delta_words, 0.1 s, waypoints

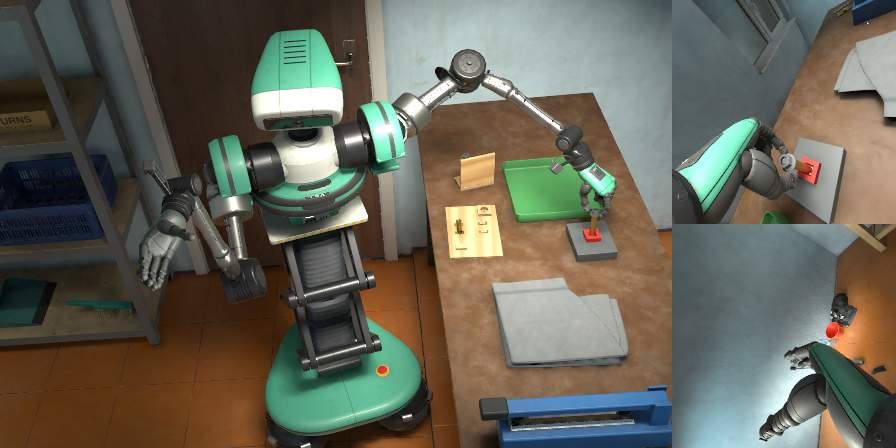R -427 1009 1064, 47 -17 -87, -78 39 -50, 96, tips 15 -12 123, 21 106 124, 4 106 125, -13 107 122, -28 104 102. L 570 1447 1587, 2 100 -1, -75 2 66, 16, tips 16 -24 124, 15 -67 125, 7 -44 63, -10 -42 56, -22 -42 51. Base. Camera 1574, -7 67 74, 100 10 0

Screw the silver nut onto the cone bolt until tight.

R right 0 tipaway 0t500500500 L left 1 near 1 tipnear 1 ccw 21 close 2t500499500i500502500m500500501r500499500l500500501 B500500500
